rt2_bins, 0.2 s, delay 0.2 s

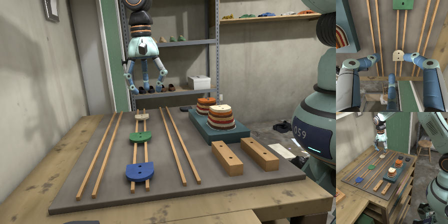R 516 -125 121, 0 1 -100, 86 -50 -1, 59, tips 0 -38 146, 33 19 146, -33 19 146. Base. Camera 525 537 229, -10 -96 -28, -99 12 -7

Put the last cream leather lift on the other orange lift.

0 131 126 122 128 128 128 148 128 128 128 128 128 128 128 128 128 128 128 128
